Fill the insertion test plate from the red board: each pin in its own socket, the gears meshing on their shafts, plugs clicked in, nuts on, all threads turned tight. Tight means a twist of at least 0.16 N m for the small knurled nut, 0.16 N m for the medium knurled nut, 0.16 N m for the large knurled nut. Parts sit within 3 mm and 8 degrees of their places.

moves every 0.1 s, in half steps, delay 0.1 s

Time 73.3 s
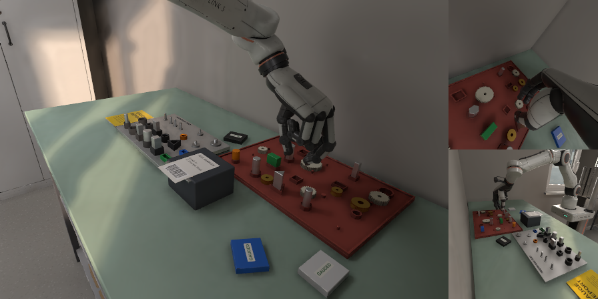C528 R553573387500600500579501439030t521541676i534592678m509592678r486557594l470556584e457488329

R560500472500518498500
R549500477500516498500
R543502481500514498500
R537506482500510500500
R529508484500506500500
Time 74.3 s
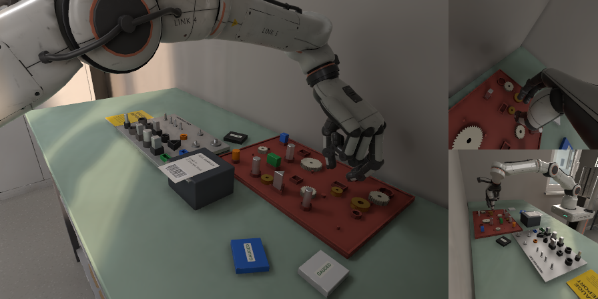C528 R572576379500600500568500427030t521541676i534592678m509592678r486557594l470556584e468504331

hold
hold
R498498500
hold
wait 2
R498514500500498500500
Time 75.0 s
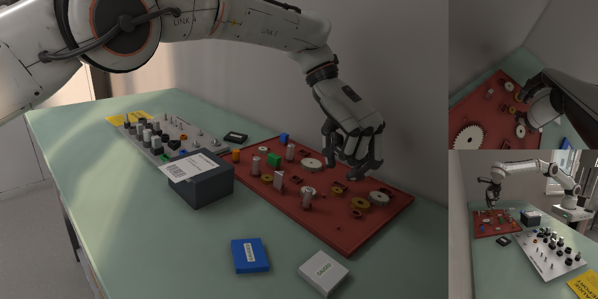C528 R571576380500600500568500427030t521541676i534592678m509592678r486557594l470556584e468504331

R498532500500494500500
R498544500
R498544498
R498540498
R498530498
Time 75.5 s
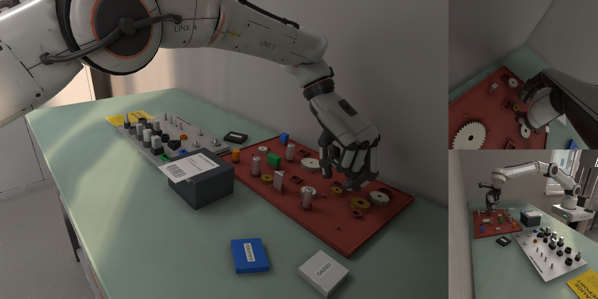C528 R571584380500600500570500429030t521541676i534592678m509592678r486557594l470556584e468505332

R500518498
R500512498
R498508498
R498502498500498500500
hold
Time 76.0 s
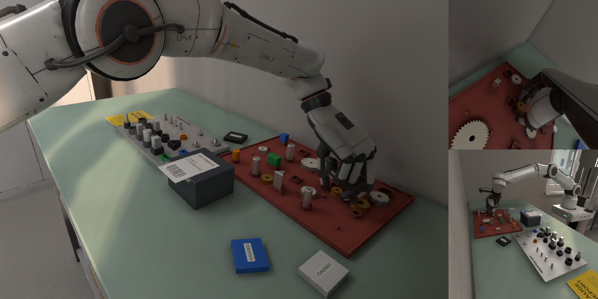C528 R571590380500600500570500429030t521541676i534592678m509592678r486557594l470556584e469506332

R498500498500500500500
Rt500502500i500498500m500497500
Rt500504500i500496500m500495500
Rm500495500
Rt500504500i500496500m500495500
